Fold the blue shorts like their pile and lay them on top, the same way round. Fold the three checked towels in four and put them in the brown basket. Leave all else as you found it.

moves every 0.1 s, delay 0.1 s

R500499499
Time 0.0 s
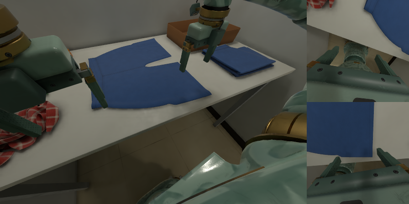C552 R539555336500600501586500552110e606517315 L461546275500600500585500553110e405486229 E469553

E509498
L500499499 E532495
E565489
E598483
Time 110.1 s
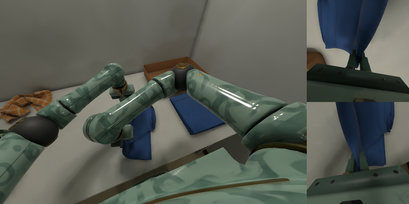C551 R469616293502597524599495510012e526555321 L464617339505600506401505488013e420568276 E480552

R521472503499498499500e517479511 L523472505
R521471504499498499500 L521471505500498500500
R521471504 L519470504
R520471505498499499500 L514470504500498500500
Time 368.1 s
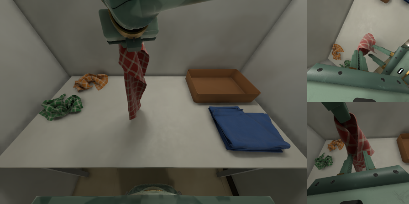C548 R483530339480557579597500525031e566494295 L478508348500594534535532412002e430483283 E500549

hold
R500499500500499500490
hold
hold
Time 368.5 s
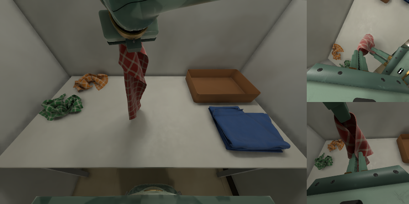C548 R483530339479557579597500526007e566494295 L478508348500594534535532412002e430483283 E500549

R500500499500500500497
hold
R500499499500501500506
hold
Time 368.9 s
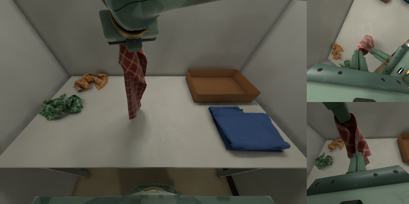C548 R483530339479557579597500526002e566494295 L478508348500594534535532412002e430483283 E500549

R500499499500500500500
hold
R500500500500500500495
hold
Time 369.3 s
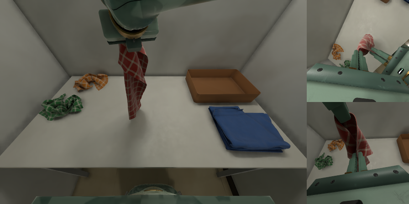C548 R483529339479557579597500525006e566494295 L478508348500594534535532412002e430483283 E500549

hold
hold
hold
hold
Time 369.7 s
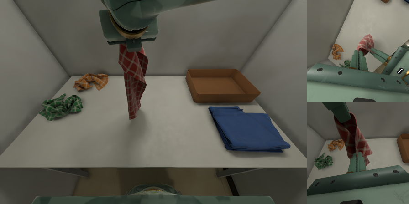C548 R483530339479557579597500525002e566494295 L478508348500594534535532412002e430483283 E500549

hold
hold
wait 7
R506498499499496500500 L498500499500502498500
R511496500498491499500 L497500498500503496500
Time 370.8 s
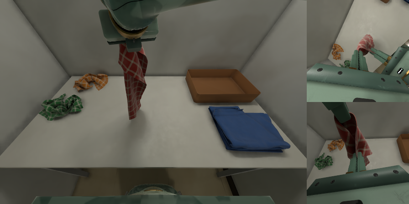C548 R483530339479557579597500526002e566494295 L478508348500594534535532412002e430483283 E500549

R513495501498489499500 L497500498500504494500
R513494501498489499500 L498500498500505494500
R513492500497487499500 L497501498500506493500
R514490500497486499500 L498502498499506493500
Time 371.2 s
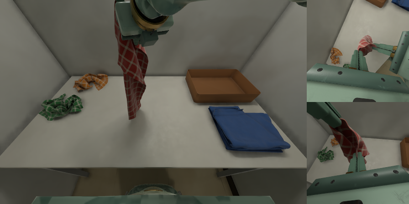C548 R488527339468560573591499541002e577498296 L477509348510593534531530410002e424485283 E500549

R515489501497485498500 L499502498499506492500
R515487501497484498500 L500501498499507491500
R513485500496483498500 L500502498500508491500
R512483500496483498500 L501502497500507490500
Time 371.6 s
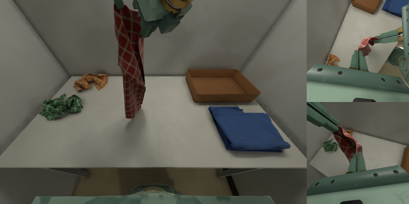C548 R495522340454565561580499561002e588504296 L477510347525592532526525407002e416489284 E500549

R510482500497483497500 L502503497498506489500
R509481501497484496500 L503503497497505487500
R507479502496486495500 L505503497496504485500
R506478503496488495500 L506503497495502485500
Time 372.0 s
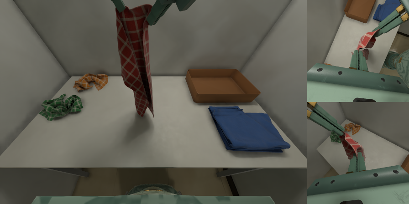C548 R499515340445570545563500578002e592507296 L478511346543586527522519404002e409495286 E500549

R505477504497489494500 L507503496495501485500
R505477504497490495500 L508503496496501486500
R503477504497491495500 L507503496496501487500
R502479505498492496500 L508503496496501488500
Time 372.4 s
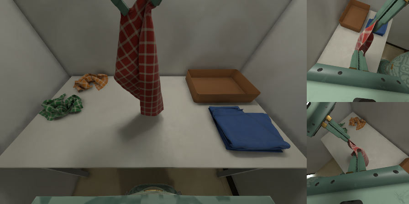C548 R501505342444577532549500587002e586503296 L481513345561577521523509403002e403503287 E500549

R501479505498492496500 L508503497496501489500
R502481504498494497500 L506502498497501491500e495516505
R501488502499497498500 L503502498498501495500e497513504
R501494500
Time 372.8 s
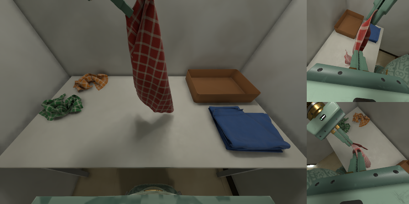C548 R502498344446581523540501592002e577498296 L484514344572567517522501402002e400509288 E500549

hold
R502498499501500501500
hold
hold
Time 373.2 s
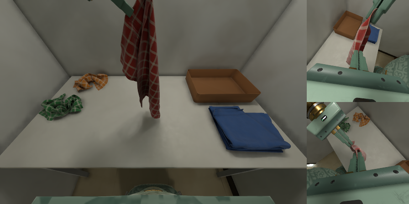C548 R502497344446581523539500592002e575497296 L484513344573566516522500402002e400510289 E500549

hold
hold
L500499499500500500500
hold
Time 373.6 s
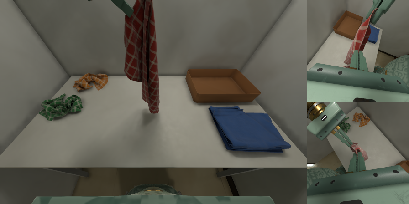C548 R502497344446581523539500592002e576497296 L484513344573566516522500402002e400510289 E500549

hold
hold
L500499499500500500500
hold
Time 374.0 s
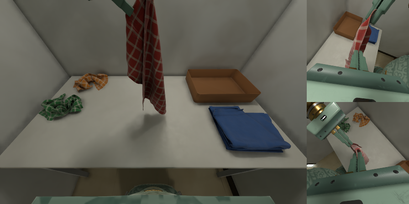C548 R502497344446581523539500592002e576497295 L484513344574566516522500402002e400510289 E500549

hold
hold
hold
L500501500500500501523
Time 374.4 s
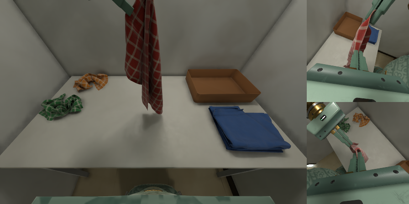C548 R502497344446581523540500592002e576497296 L484512344574565516522500402002e400510289 E500549

hold
L500499499500500500500
R500499499
R500497500500499500500 L494501498500500500503
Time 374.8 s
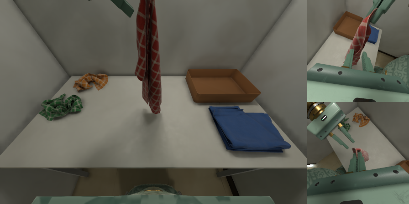C548 R502497344446581523540500592002e576497295 L484513344574566516522500402025e400510289 E500549

R501495501500498499500 L483505497501499499500
R501493501500497499500 L474508495501498496504
R501492501500497499500 L470508493501498494500
R502492501500497500500 L471508493501498494504
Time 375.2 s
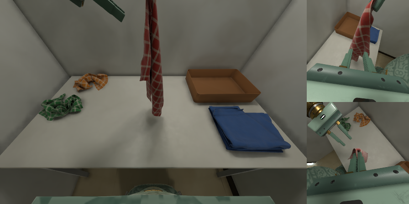C548 R503495345446581521537500593002e574496295 L477515342576563518524500403032e394514286 E500549

R502493501500497500500 L473511493501498494500
R502495501500498499500 L475516493501497495500
R500497500e493502502 L475522492501496497500
R499497499e495504503 L477527491500495498500
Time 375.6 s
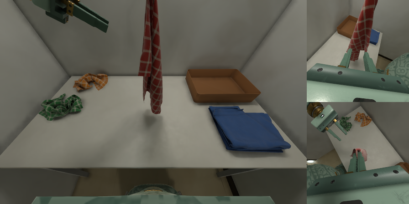C548 R503492345446582519533500594002e571495295 L465521339579556523528500404036e382522278 E500549

Re498502501 L479532491500495499500
R501498500 L482535492500495499500
L484537492500495499500
R500498499 L487538492500496500500e486511476
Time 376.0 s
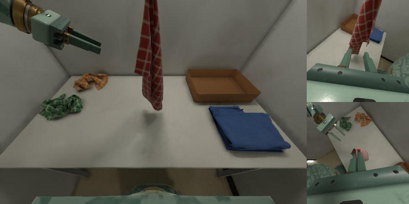C548 R503491346446582519534500594002e569495295 L456535336579554530535500406036e373530267 E500549

L491537493500496500500e489510479
L495534494500497500500
L497533495500497500500
L499524496
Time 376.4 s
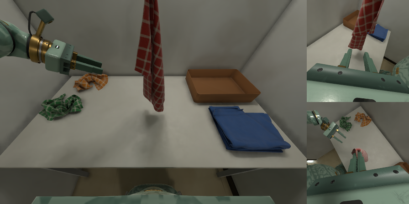C548 R503491346446582520534500594002e569495295 L453551333577554534540500408036e369536258 E500549

L500512497500499499500
hold
hold
hold
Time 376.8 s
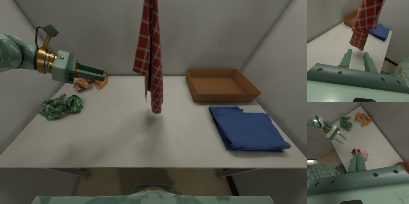C548 R503491346446582520534500594002e569495295 L453556332577553535542500409036e368538256 E500549

L500499500
hold
hold
hold
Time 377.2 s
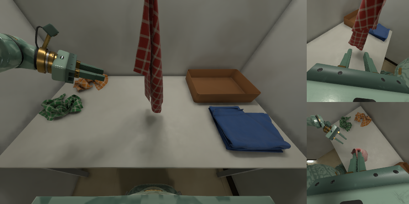C548 R503491346446582520534500594002e569495295 L453556332577553535542500409036e368538256 E500549

hold
hold
hold
hold
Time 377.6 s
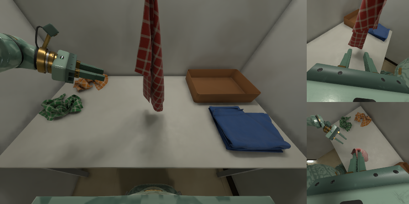C548 R503491346446582520534500594002e569495295 L453556332577553535542500409036e368538256 E500549

hold
hold
hold
hold
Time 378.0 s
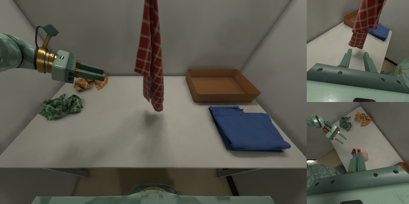C548 R503491346446582520534500594002e569495295 L453556332577553535542500409036e368538256 E500549

hold
hold
hold
hold
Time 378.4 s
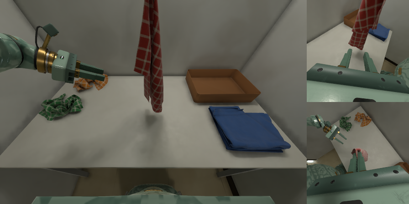C548 R503491346446582520534500594002e569495295 L453556332577553535542500409036e368538256 E500549

hold
hold
hold
hold
L507491500501504499500
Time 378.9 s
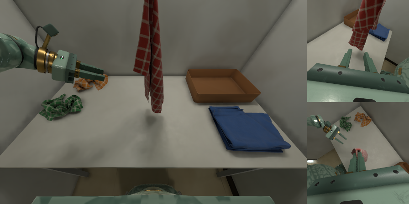C548 R503491346446582520534500594002e569495295 L453556332577553535542500409036e368538256 E500549

L514483500501508498500
L519481500501510498500
L522482500501511497500
L524483500501512496500
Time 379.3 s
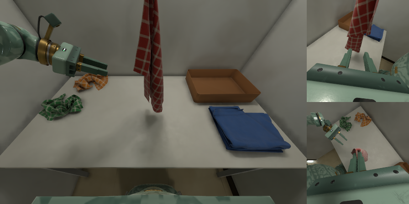C548 R503491346446582520534500594002e569495295 L459550333582551527531500405036e370537261 E500549

L526486500501514496497
L528489500501515496500e518500528
L529494500501515496500e519501527
L528500499501512496500
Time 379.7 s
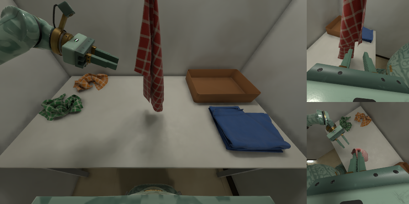C548 R503491346446582520534500594002e569495295 L470545333588546509511500401033e376537272 E500549

L527507499500508497500
L524510498500505499500
L522511498500503499495
L519509498500502499500
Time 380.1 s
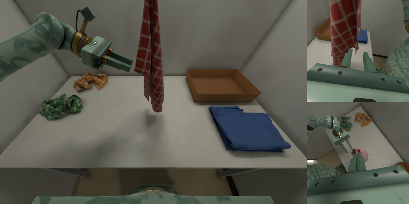C548 R503491345446582520534500594002e569495295 L481547333590543499499500400028e383540281 E500549

L516508498
L510504499
hold
hold
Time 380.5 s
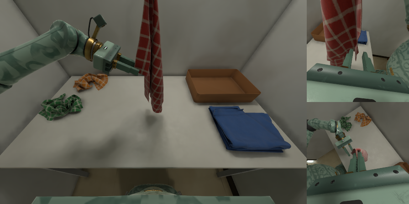C548 R503491345446582519534500594002e569495295 L487550333591542497497500400028e387542285 E500549

hold
hold
L500500500500500500488
hold
hold
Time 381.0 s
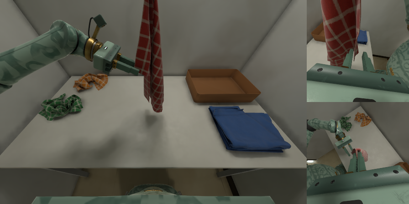C548 R503491345446582519534500594002e569495295 L487550333591542498497500400015e387542285 E500549

L500499499
L500499499500500500492
hold
L500499499501500500497
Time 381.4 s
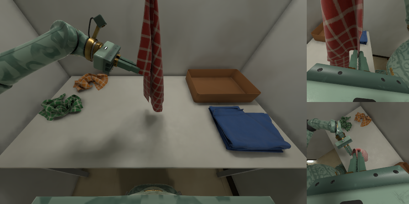C548 R503491346446582519534500594002e569495295 L487550333591542498497500400006e387542285 E500549

hold
L500500500500500500506
L500500500
L500500499500500500495
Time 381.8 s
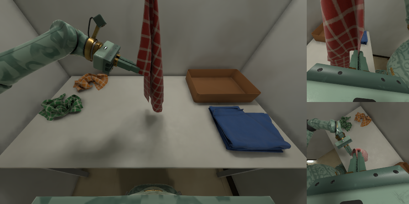C548 R503491345446582520534500594002e569495295 L487550333591542498497501400006e387542285 E500549

hold
hold
hold
hold
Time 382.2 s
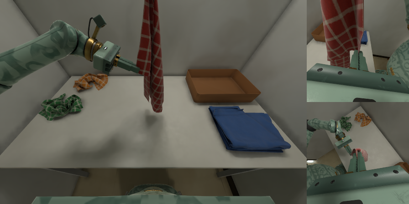C548 R503491345446582520534500594002e569495295 L487550333591542498497501400002e387542285 E500549

hold
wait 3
R502500496500501499500 L492495502501500503500
R505500492501502498500 L485491504502501506500
R506500489501503498500 L481489505503502508500
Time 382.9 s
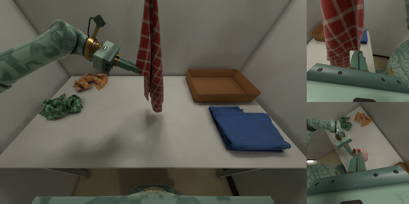C548 R503491345446582520534500594002e569495295 L486550333590544498497501400002e386541284 E500549

R506501489501504498500 L481489505504502508500
R506502489501504497500 L480488506504502508500
R506503488501504497500 L479487507504502509500
R506503487501505497500 L480486507504502510500
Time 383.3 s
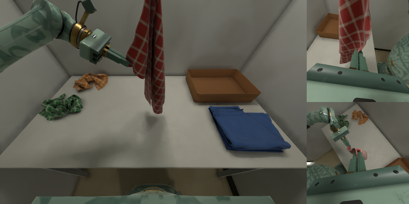C548 R506492341451583524540497592002e575494294 L477545336584554498494505400002e386536284 E500549

R506503486502505497500 L481486507504502511500
R506504485502506496500 L483485508505502511500
R506506484501506496500 L485484509506502512500
R505506483501507495500 L488483510507504512500
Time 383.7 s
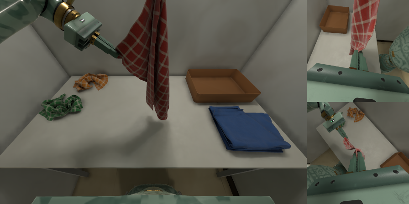C548 R508494335457585530547492588002e581493292 L469539339575566499490510401002e388528285 E500549

R505507482502507493500 L492481511509505512500
R504509481502508492500 L494481512511506512500
R503511480502508491500 L495481513512507512500
R503512480502508491500 L495481513512508512500
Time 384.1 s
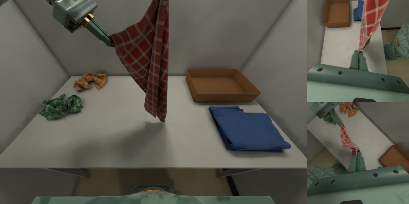C548 R510497328468587537555485582002e584490287 L464531344562578503481519404002e394519288 E500549

R503512480502509491500 L495481512512508512500
R503512481502509491500 L496482511512507511500
R502512483502508491500 L496483510512507510500
R502511485502507493500 L497485508512507510500
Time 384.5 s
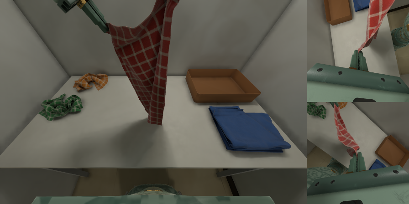C548 R512503320485589543563475574002e584484282 L462524349548587511465530411002e402511290 E500549

R502510486501506494500 L498486507512506509500
R502509487500505495500 L500488505511505507500
R501508488500504497500 L500489504510505506500e502493497
R501508490500504498500 L500490504510505506500e502492497
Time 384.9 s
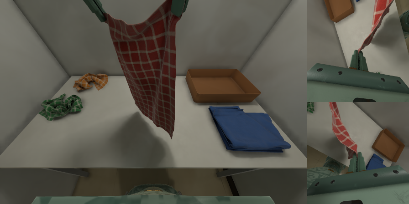C548 R512508314498589546566467567002e582480278 L461518353538590522453539421002e405507291 E500549

R501507491500503498500 L501490503510505505500
R501507492500503498500 L503492503510504504500
R501505493500503498500 L502493503509504504500
R501503495 L501495501
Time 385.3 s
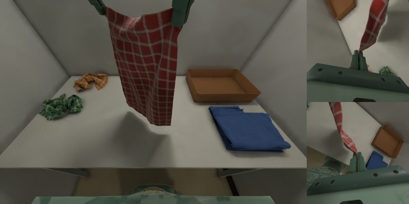C548 R513511311502589546569465564002e581478276 L461514354532589532444545430002e406505290 E500549

hold
hold
hold
hold
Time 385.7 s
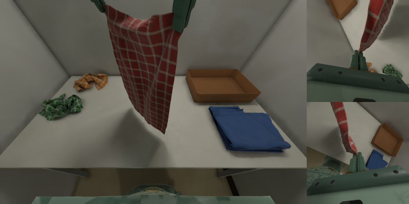C548 R513512309504589545569465563002e581477275 L462513355531588535442547433002e406505290 E500549

hold
hold
hold
hold
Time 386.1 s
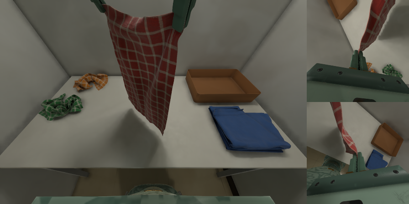C548 R513512309504589545569465563002e581477276 L462513355531588535442547433002e406505290 E500549

hold
hold
R500500499501501500500
hold
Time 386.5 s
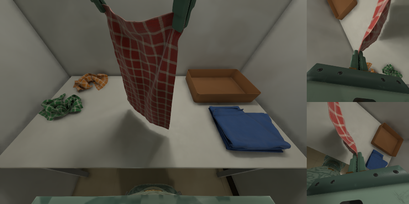C548 R513512309504589545569465563002e581477276 L462513355531588535442547433002e406505290 E500549

hold
hold
hold
hold
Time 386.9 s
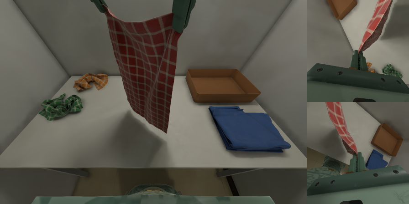C548 R513512309504589546570464562002e581477275 L462513355531588535442547433002e406505290 E500549

hold
hold
hold
hold
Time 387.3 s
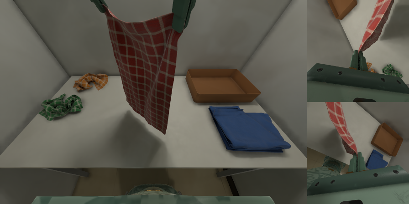C548 R513512309504589546570464562002e581477275 L462513355531588535442547433002e406505290 E500549

hold
hold
hold
hold
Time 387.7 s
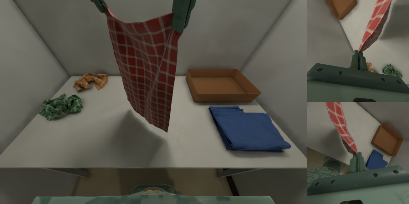C548 R513512309504589546570464562002e581477275 L462513355531588535442547433002e406505290 E500549

hold
hold
hold
hold
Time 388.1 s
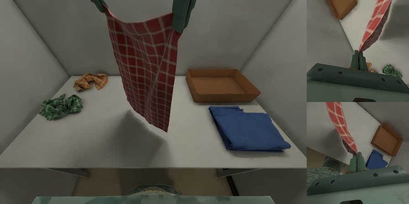C548 R513512309504589546570464562002e581477275 L462513355531588535442547433002e406505290 E500549

hold
hold
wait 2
R500500500 L500501499
R500507500 L500508499
